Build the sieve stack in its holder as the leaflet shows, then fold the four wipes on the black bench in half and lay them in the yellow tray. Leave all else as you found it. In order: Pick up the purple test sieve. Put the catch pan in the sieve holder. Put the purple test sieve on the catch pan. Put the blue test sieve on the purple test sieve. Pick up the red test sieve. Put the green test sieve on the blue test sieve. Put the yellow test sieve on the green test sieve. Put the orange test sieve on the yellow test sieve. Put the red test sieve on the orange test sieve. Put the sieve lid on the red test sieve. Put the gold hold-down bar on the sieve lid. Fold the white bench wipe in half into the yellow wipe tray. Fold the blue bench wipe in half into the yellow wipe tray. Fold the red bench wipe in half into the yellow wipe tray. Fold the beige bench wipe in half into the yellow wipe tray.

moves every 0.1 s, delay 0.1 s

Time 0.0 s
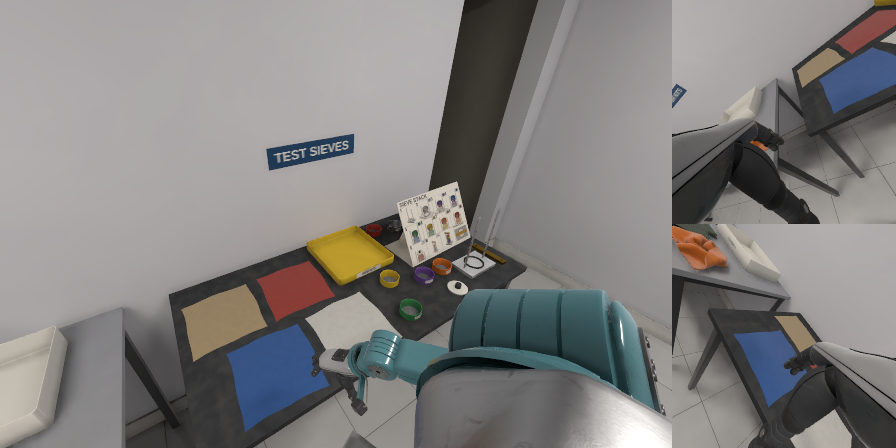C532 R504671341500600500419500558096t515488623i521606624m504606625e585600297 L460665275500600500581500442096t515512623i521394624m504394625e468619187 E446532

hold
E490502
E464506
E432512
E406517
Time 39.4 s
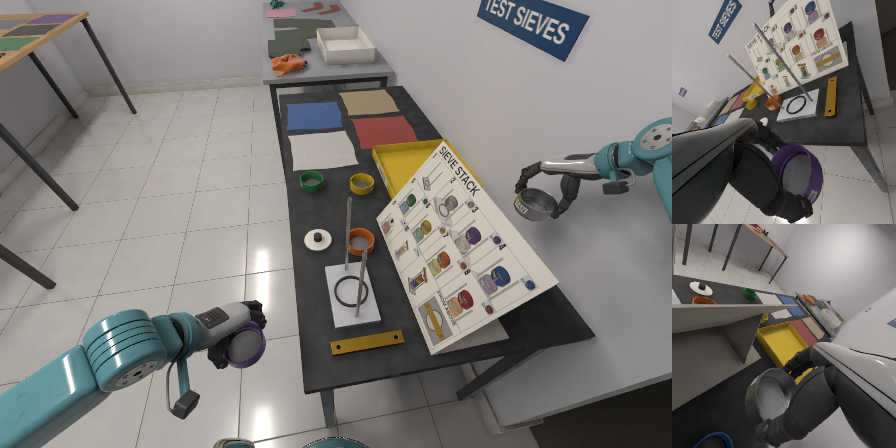C548 R617608365500600500455500589073t515503624i521591625m504591625e616570276 L461635296500600500443500418073t515497624i521409625m504409625e392591230 E500548

hold
hold
hold
hold
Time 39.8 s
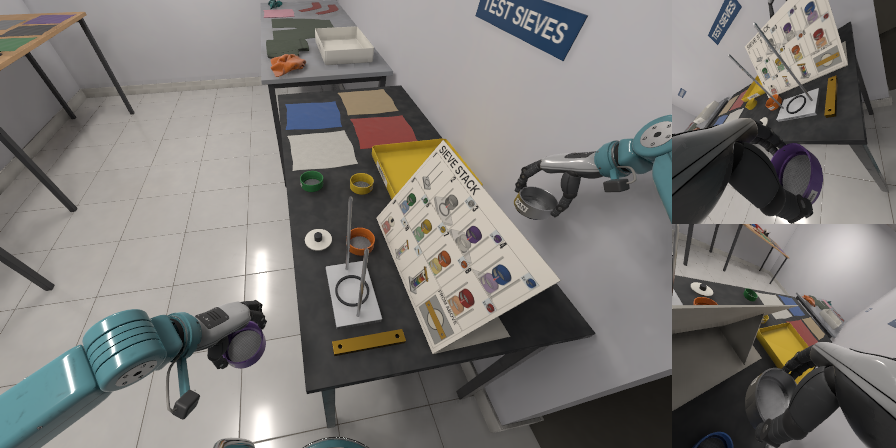C548 R617608366500600500454500589073t515503624i521591625m504591625e615569278 L461635296500600500443500418073t515497624i521409625m504409625e392591230 E500548

R500500500
hold
hold
R500487498500499500500
R499475496500498500500
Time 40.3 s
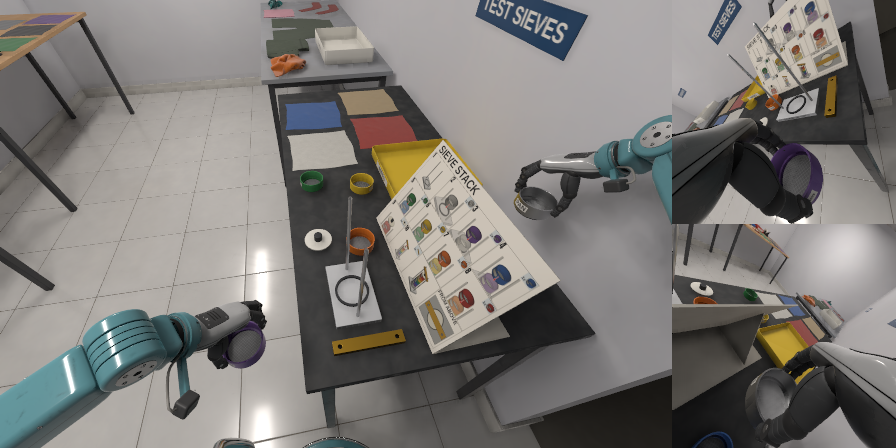C548 R617608366500600500454500589073t515503624i521591625m504591625e615569278 L461635296500600500443500418073t515497624i521409625m504409625e392591230 E500548

R497471494500498500500
R496473493499498500500
R495476494500497500500
R493478494500496500500
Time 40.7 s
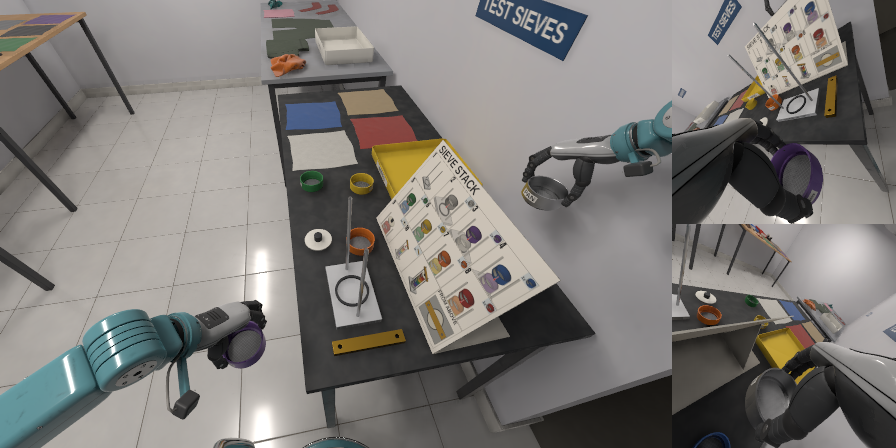C548 R616597364500600500451500587073t515503624i521591625m504591625e617566277 L461635296500600500443500418073t515497624i521409625m504409625e392591230 E500548

R490481492500494500500
R487483490500491500500
R482485489499489501500
R477485488499488501500
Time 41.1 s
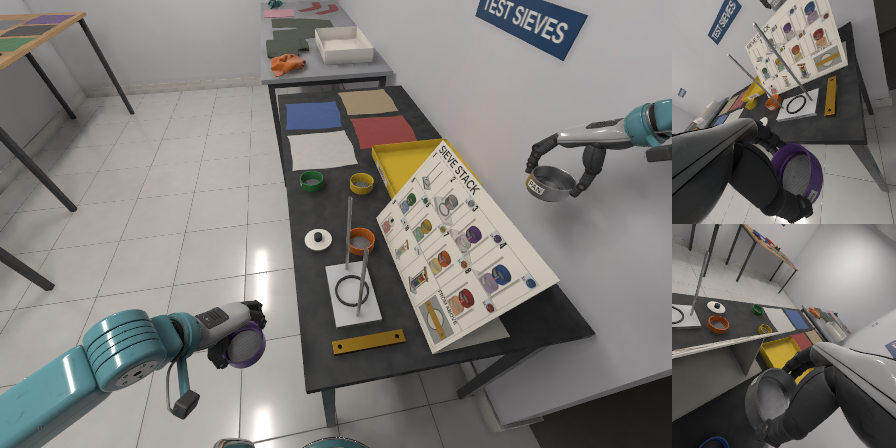C548 R612588361501600501443500582073t515503624i521591625m504591625e619565276 L461635296500600500443500418073t515497624i521409625m504409625e392591230 E500548

R472487488500487500500
R470489488500487500500
R469493489499487500500
R469496491499487500500
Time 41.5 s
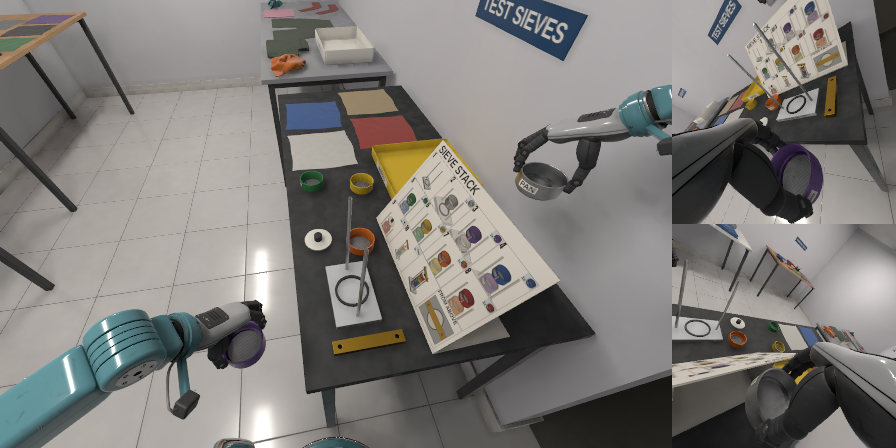C548 R601583355501600500429500570073t515503624i521591625m504591625e618565277 L461635296500600500443500418073t515497624i521409625m504409625e392591230 E500548

R468497492500487501500
R467498492500487501500
R466498492500486500500
R464498493500486500500
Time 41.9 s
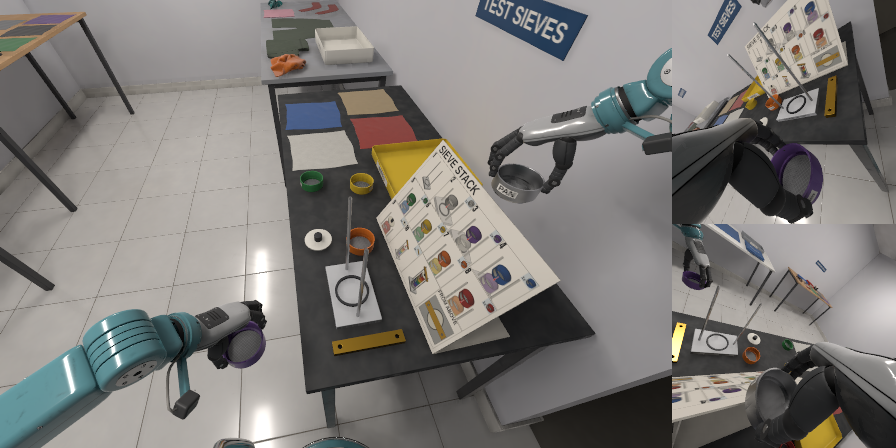C548 R587581351500600500417500555073t515503624i521591625m504591625e615567279 L461635296500600500443500418073t515497624i521409625m504409625e392591230 E500548

R463498493500486501500
R462499492499485501500
R461499492500485500500
R460499492500485500500
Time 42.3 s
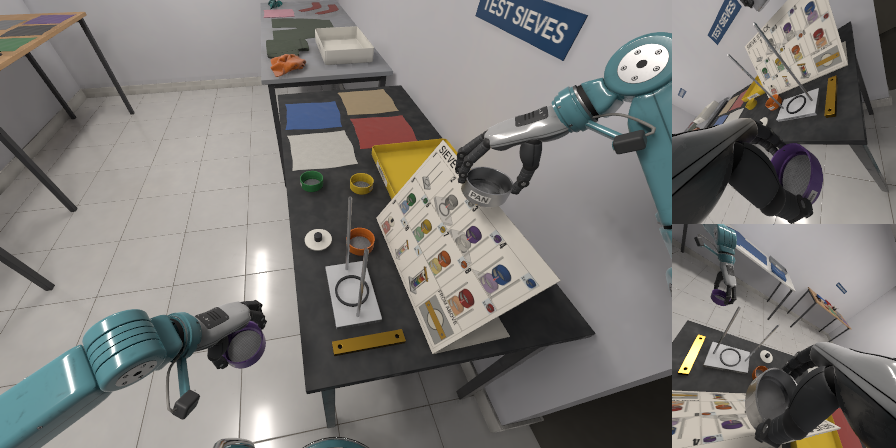C548 R571581348500600500407500536073t515503624i521591625m504591625e610568283 L461635296500600500443500418073t515497624i521409625m504409625e392591230 E500548

R460499492500485500500
R460499492500485500500
R460499492500485500500
R459499492500486501500e482495513
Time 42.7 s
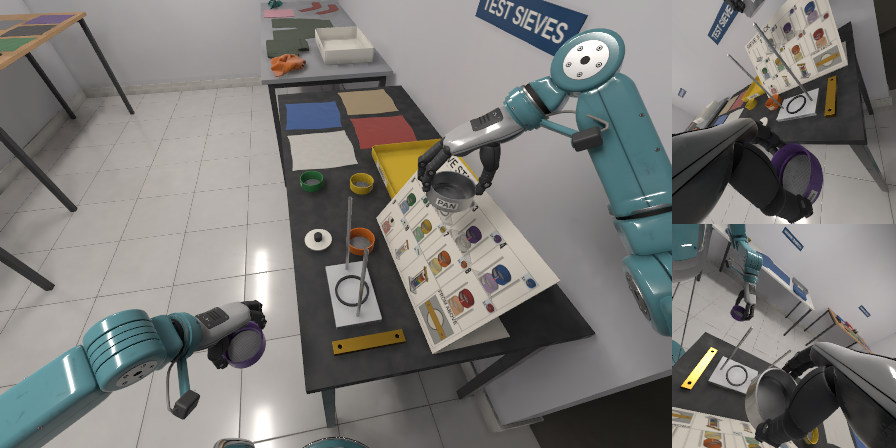C548 R556581345501600500401501517073t515503624i521591625m504591625e601569289 L461635296500600500443500418073t515497624i521409625m504409625e392591230 E500548

R457501492499488501500e484494511
R455504493499490501500e479497511
R454506493500491500500t502520500i499487500m501494500
R456508494501492500500
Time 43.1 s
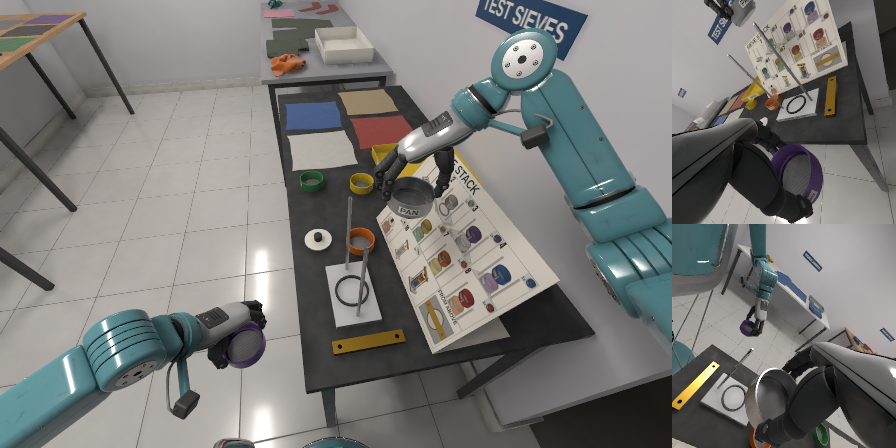C548 R538581341500600500400500497073t515503624i521591625m504591625e593567294 L461635296500600500443500418073t515497624i521409625m504409625e392591230 E500548

R464510495500492500500
R472512496500492501500
R482517498500495501500
R490525499
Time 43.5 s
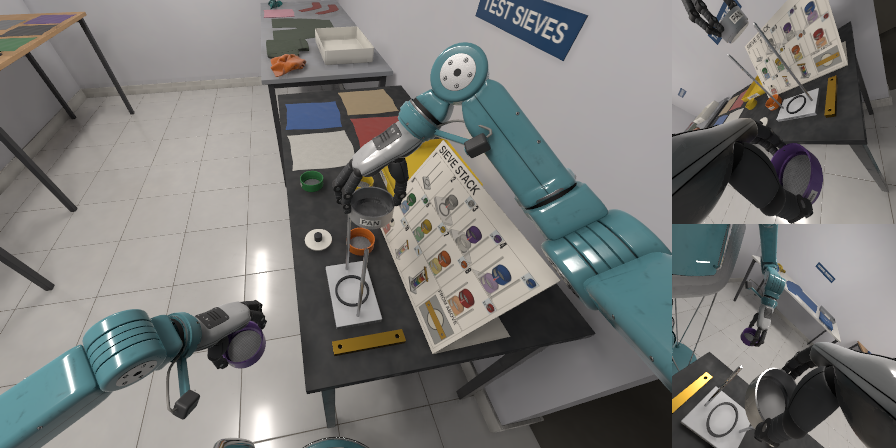C548 R519585339500600500401500483073t516503625i521591625m504591626e582568297 L461635296500600500443500418073t515497624i521409625m504409625e392591230 E500548

R494533499
R496538499
R498538499
R499535500
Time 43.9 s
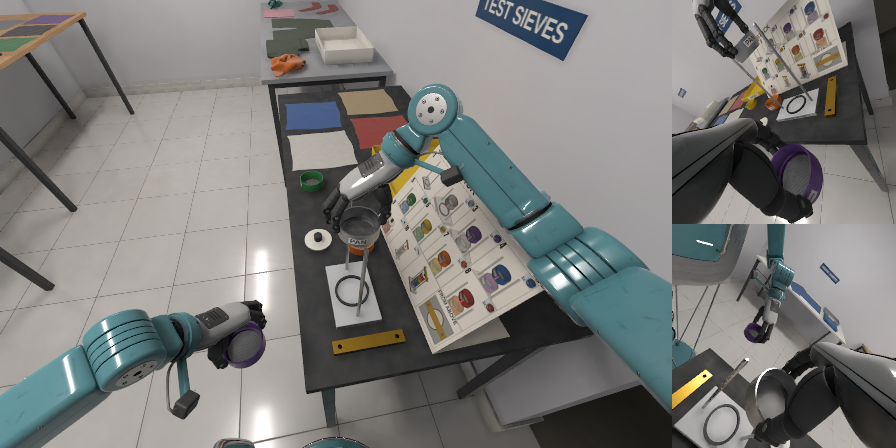C548 R516599338500600500402500481073t516503625i521591625m504591626e580574294 L461635296500600500443500418073t515497624i521409625m504409625e392591230 E500548

R500533500
R500532500
R500531500t500520499m501494499
R500530500
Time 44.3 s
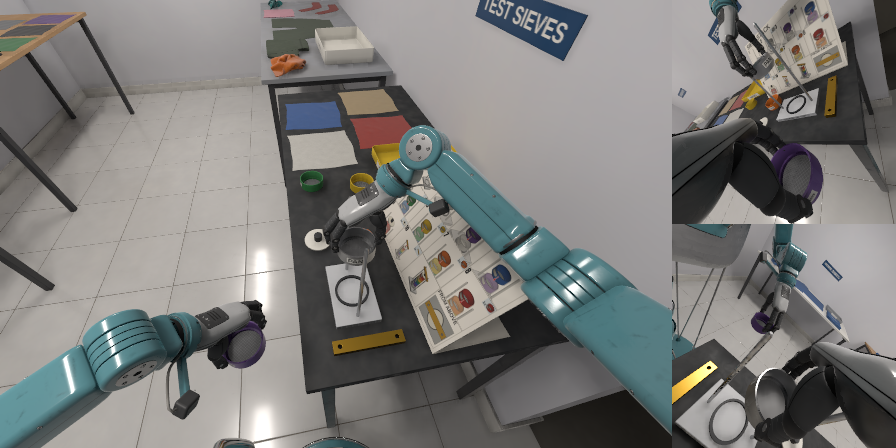C548 R515614338500600500402500482073t516503625i521591625m504591626e580580291 L461635296500600500443500418073t515497624i521409625m504409625e392591230 E500548

R500529499
R500528500
R500527500
R500526500
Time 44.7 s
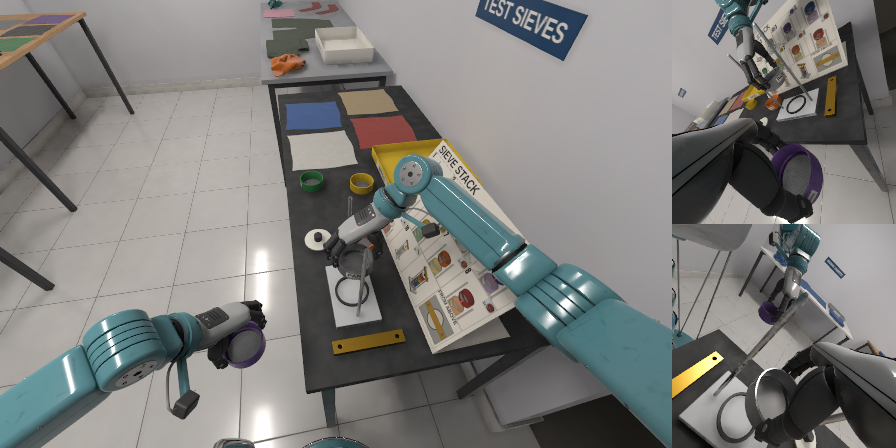C548 R515627338500600500402500481073t516503624i521591625m505591625e578584288 L461635296500600500443500418073t515497624i521409625m504409625e392591230 E500548

R500526500
R500526500
R500525500
R500524499
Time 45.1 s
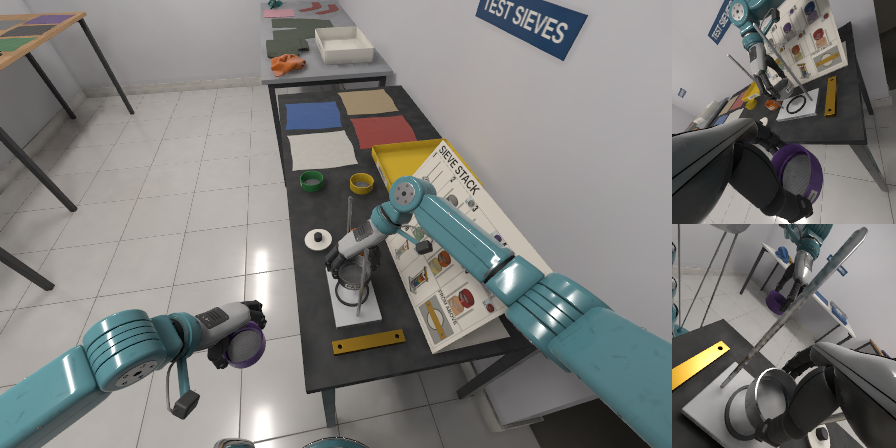C548 R515638338500600499402499481073t516503624i521591625m505591625e576586286 L461635296500600500443500418073t515497624i521409625m504409625e392591230 E500548

R500515499
R500505500
hold
hold
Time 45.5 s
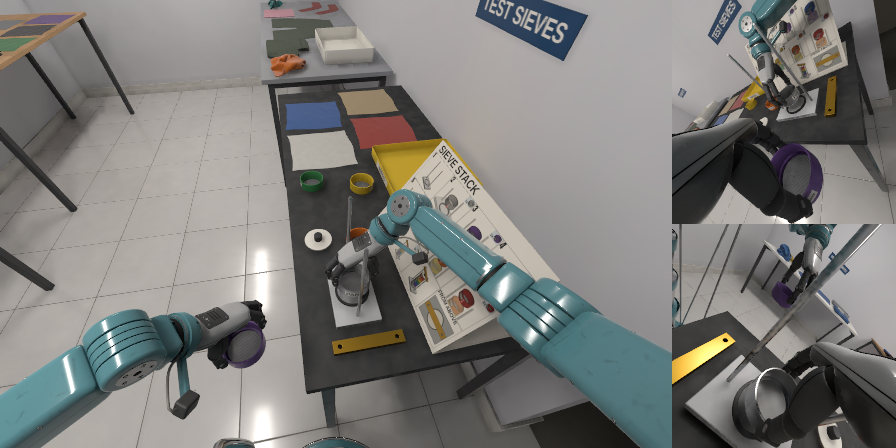C548 R515645338500600500402500481073t516503624i521591625m505591625e574588286 L461635296500600500443500418073t515497624i521409625m504409625e392591230 E500548

Lt502481500i498513501m501507500
hold
R500501500
R499505499
R498508499
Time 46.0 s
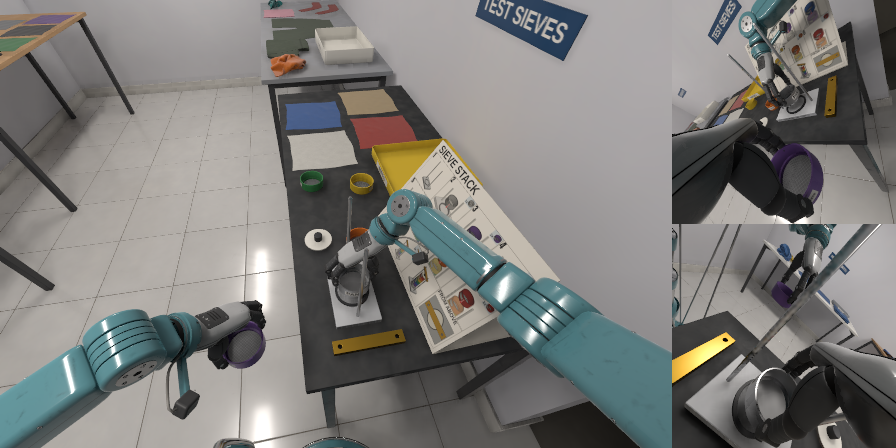C548 R515645338500600500402500481073t516503624i521591625m505591625e574588286 L461635296500600500443500418073t516497624i520409626m504409626e392591230 E500548

R499509499501499499500
R500509500
R500509500500500500500
R499507500 Lt500481499m501506499
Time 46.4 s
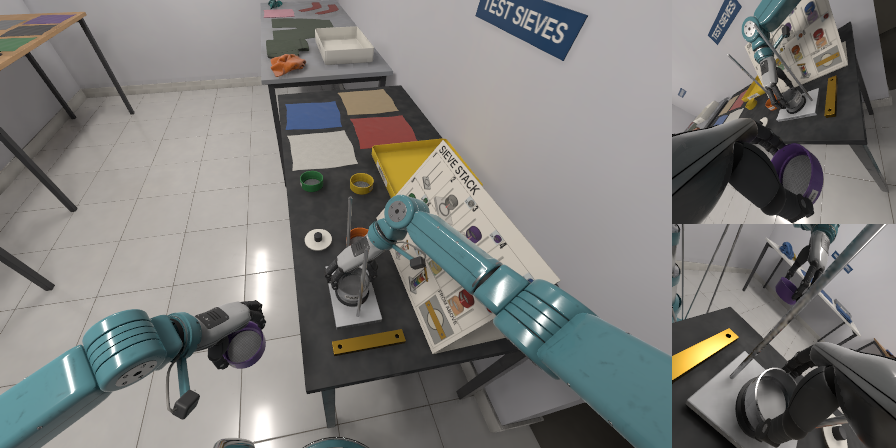C548 R515649338501600501402501481073t516503624i521591625m505591625e572588285 L461635296500600500443500418073t516497624i520409626m504409626e392591230 E500548

hold
hold
hold
R501501500
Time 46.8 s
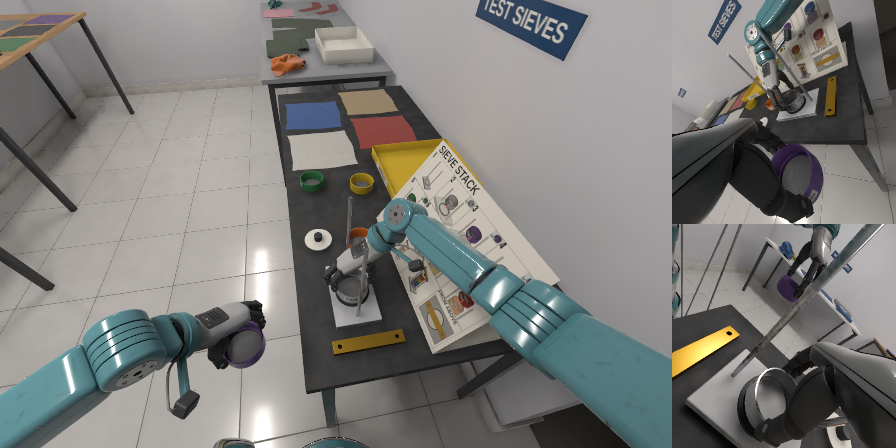C548 R515651338500600500402500481073t516503624i521591625m505591625e571588285 L461635296500600500443500418073t516497624i520409626m504409625e392591230 E500548

R500502500
R500502500
R500502500
R500503500 Lt499481500i500513500
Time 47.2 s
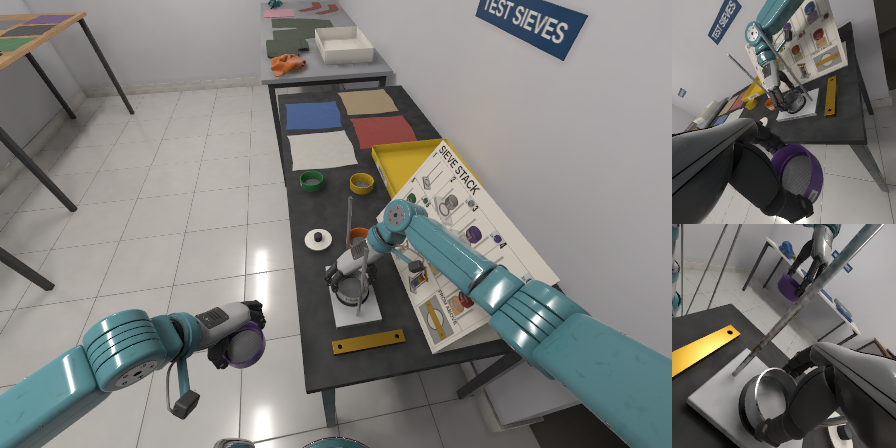C548 R515652338500600500402500481073t516503624i521591625m505591625e571589285 L461635296500600500443500418073t516497624i520409626m504409625e392591230 E500548

R500503500
R500503500
R500503500
R500503500
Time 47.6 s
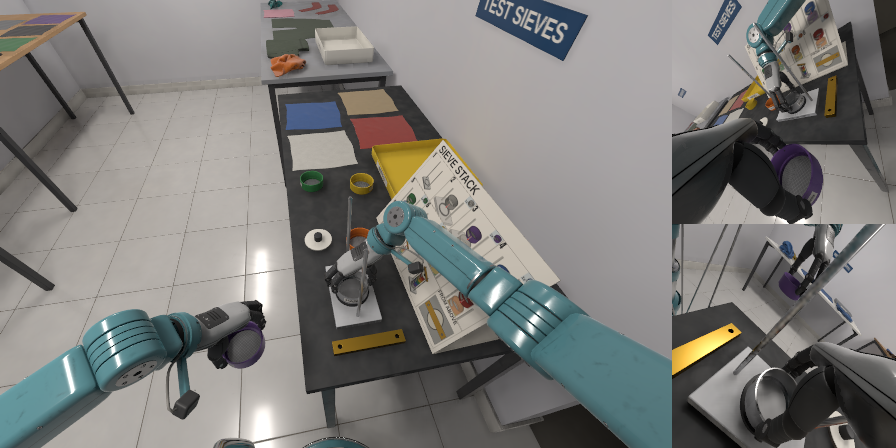C548 R515653338500600500402500481073t516503624i521590625m505591625e570589285 L461635296500600500443500418073t514497624i521409626m505409625e392591230 E500548

R500500500
hold
hold
Lt502480500i499512500
hold
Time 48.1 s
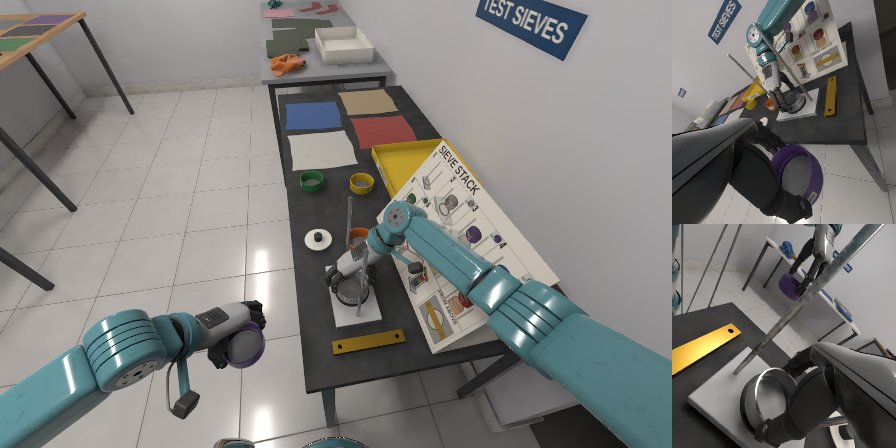C548 R515653338500600500402500481073t516503624i521590625m505591625e570589285 L461635296500600500443500418073t514497624i521409626m505409625e392591230 E500548

hold
Rt500517500i499489500m500495500
Rt500507500i500495500m500498500
Rt500499500i500501500m500501500
Rt500499500i500501500
Rt500499500i500502500m500502500
Rt500498500i500502500m500502500
Rt500496500i500504500m500504500
Rt500491500i500509500m500509500
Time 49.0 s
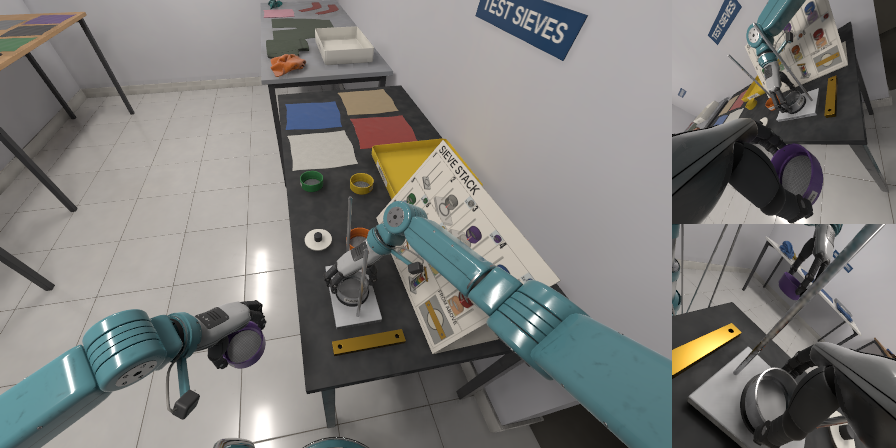C548 R515653338500600500402500481078t515500624i521593625m505593625e570589285 L461635296500600500443500418073t515497625i521409626m505409625e392591230 E500548

Rt500489499i500509500m500512500
hold
Ri500504499
hold
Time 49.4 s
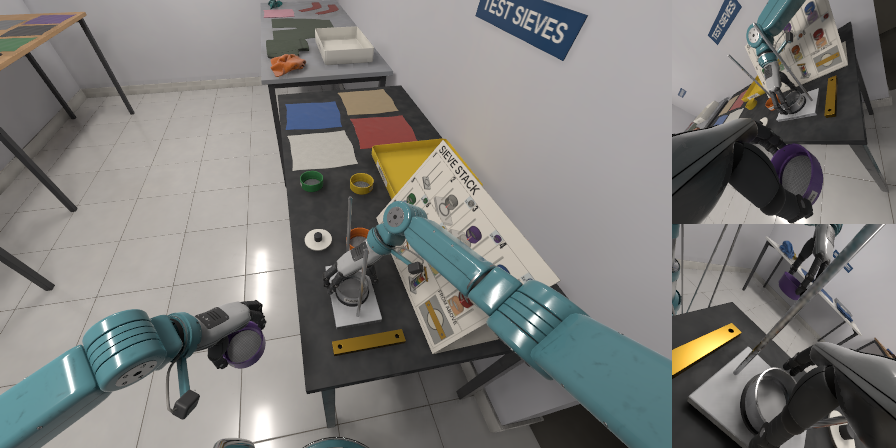C548 R515653338500600500402500481096t515489623i521603625m504605625e570589285 L461635296500600500443500418073t515497625i521409626m505409625e392591230 E500548

hold
Lt502481499m500506500
hold
hold
hold
